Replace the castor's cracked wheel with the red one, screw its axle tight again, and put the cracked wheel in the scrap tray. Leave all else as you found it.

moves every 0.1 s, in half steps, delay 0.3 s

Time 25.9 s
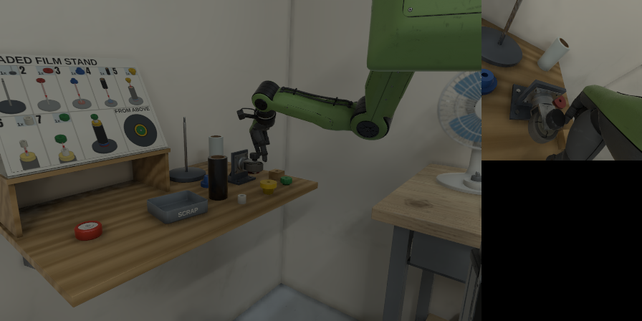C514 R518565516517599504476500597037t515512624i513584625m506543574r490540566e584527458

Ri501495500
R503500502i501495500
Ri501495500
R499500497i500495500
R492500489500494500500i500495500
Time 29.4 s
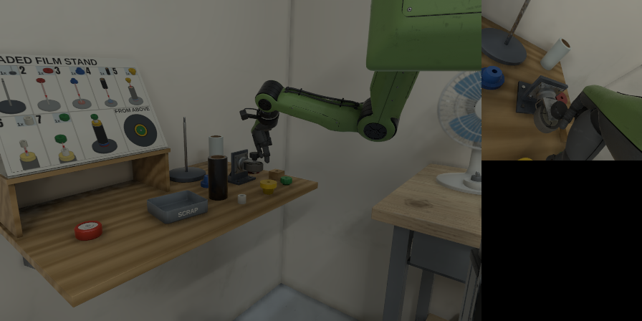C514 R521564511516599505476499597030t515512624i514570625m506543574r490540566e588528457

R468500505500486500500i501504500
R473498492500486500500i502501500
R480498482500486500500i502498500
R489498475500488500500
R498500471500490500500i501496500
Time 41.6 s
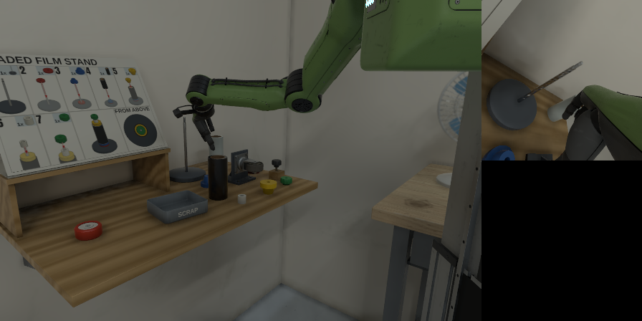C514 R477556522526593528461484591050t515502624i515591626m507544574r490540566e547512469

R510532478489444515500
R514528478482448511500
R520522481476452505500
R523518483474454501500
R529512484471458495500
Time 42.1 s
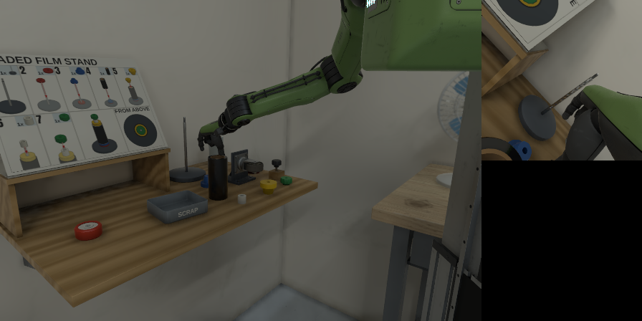C514 R479565517493592538424470558050t515502624i515591626m507544574r490540566e570498479

R537508484468458491500
R542504482468458487500
R550500480470456483500
R561496477474452481500
R570494477480446482500
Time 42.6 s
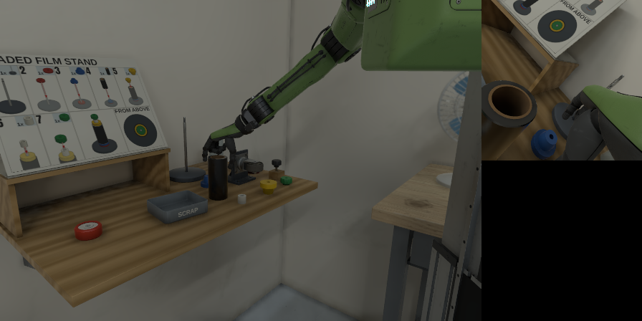C514 R486570511483598509406481528050t515502624i515591626m507544574r490540566e570479486

R578496479488440489500
R581498481497438498500
R576500487504438509500
R568502492511438522500
R560506499517444530500
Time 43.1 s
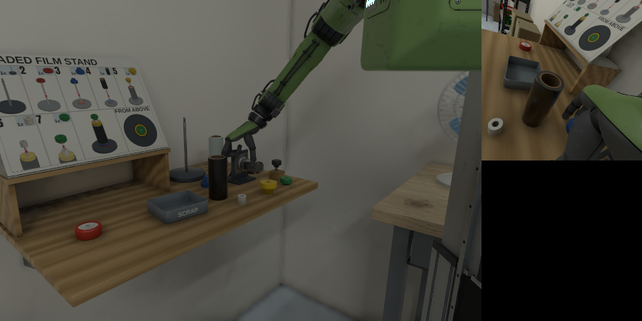C514 R503570504500599485401497484050t515503624i515591626m507544574r490540566e564469488

R551508503520450534500
R541508505524454539500
R534508505527456542500
R530508508530460544500
R525508509532464545500
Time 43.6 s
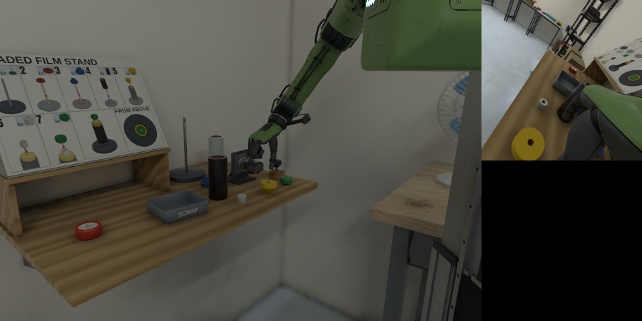C514 R520571503486599493425485435050t515503624i515591626m507544574r490540566e571473487

R519508511534468549500
R514506512537474548500
R504506518538480547500
R494508522537488541500
R480510528529500530500
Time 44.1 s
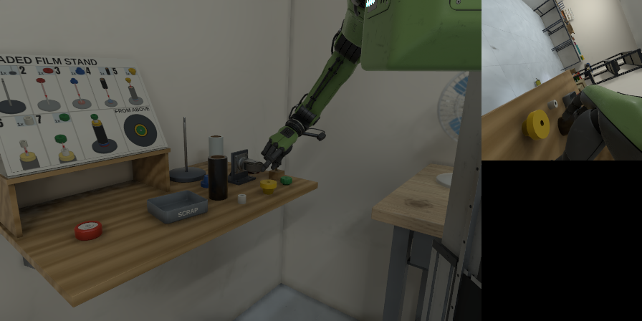C514 R526572506446584508461483410050t515503624i515591626m507544574r490540566e580482484

R466508532518512517500
R459508532509518508500
R460508530503522502500
R470506525500518500500
R481502517500512500500
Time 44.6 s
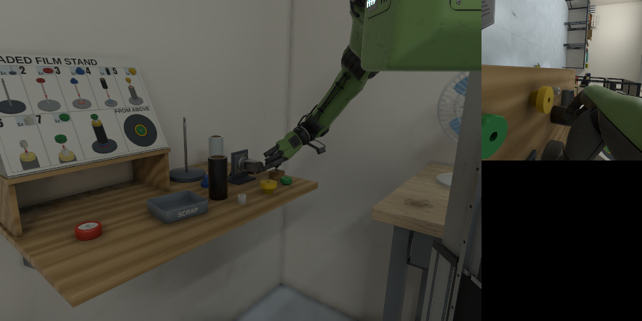C514 R522573513423559524469498405050t515503624i515591626m507544574r490540566e583492479

R491500509
R496500503500502500500
hold
hold
R503502499t500505500i500496500
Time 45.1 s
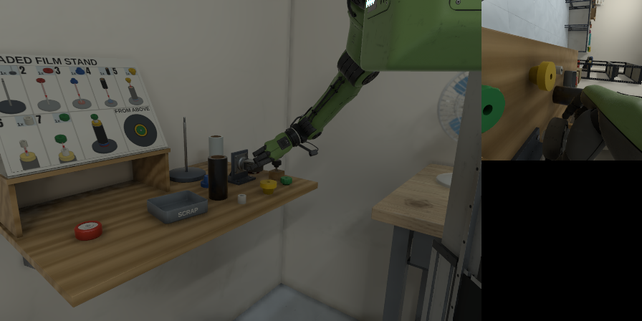C514 R515574519426557535457500410050t515503624i515591626m507544574r490540566e581495479

R505502498499500497500t500506500
Ri500496500
Rt500505500i500496500
Rt500505500i500496500
Ri500496500
Rt500504500i500495500
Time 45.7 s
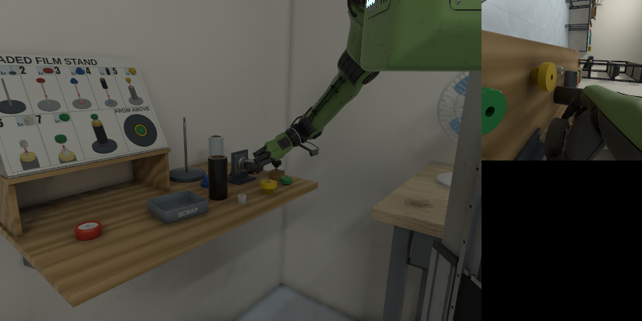C514 R516575519427558535457500410042t515508624i515586626m507544574r490540566e581495479

Rt500503500i500495500
Rt500499500i500499500
Rt500505500i500495500m500500499r500500499
Rt501511499i501490499m500500497r500500497
Rt501514499i501488499
Rm500500497r500500497
Rt501515498i501486498m500500497r500500497
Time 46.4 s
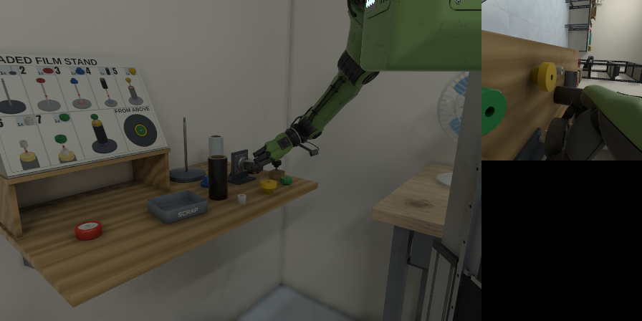C514 R516575519427558535457500410036t515512624i515581626m507544574r490540566e581495479

R501500498m500500497
R505498496500496500500m500500497r500500497
R510498490500494500500
R520498484500490500500t500514498m500500497r500501497
R530498475500484500500
